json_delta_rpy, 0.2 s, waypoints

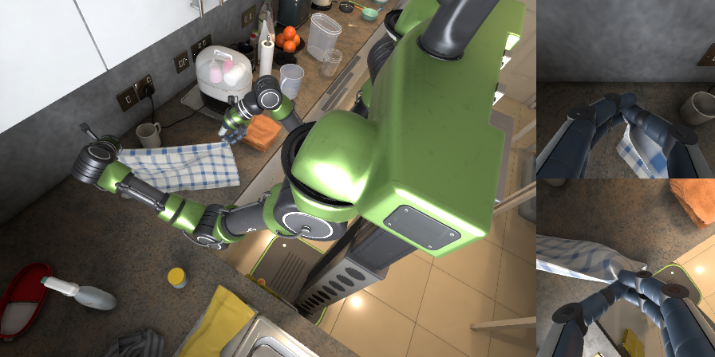R 447 -14 1190, 26 1 -97, -52 -84 -15, 0, tips 0 -6 144, 12 1 145, -12 4 147. L 767 275 1189, 80 0 -60, -6 -100 -7, 0, tips 0 5 143, 12 4 145, -12 -5 147. Base. Camera 63 467 1903, 23 -49 -84, -84 -53 9

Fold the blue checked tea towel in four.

{"right": {"position": {"x": 35.2, "y": -36.9, "z": -50.0}, "rotation": {"roll": 0.2, "pitch": 2.5, "yaw": -1.4}, "thumb": {"thumb_x": 0.0, "thumb_y": 25.9, "thumb_z": -16.5}, "index": {"index_x": 0.0, "index_y": -18.7, "index_z": -11.4}, "middle": {"middle_x": 0.0, "middle_y": -23.8, "middle_z": -13.8}}, "left": {"position": {"x": 35.2, "y": -36.9, "z": -50.0}, "rotation": {"roll": 0.1, "pitch": 2.5, "yaw": 0.1}, "thumb": {"thumb_x": 0.0, "thumb_y": -25.1, "thumb_z": -15.9}, "index": {"index_x": 0.0, "index_y": 18.0, "index_z": -11.6}, "middle": {"middle_x": 0.0, "middle_y": 24.4, "middle_z": -13.6}}, "base": {"forward": 0.2, "left": 0.0, "turn_left": 0.0}}
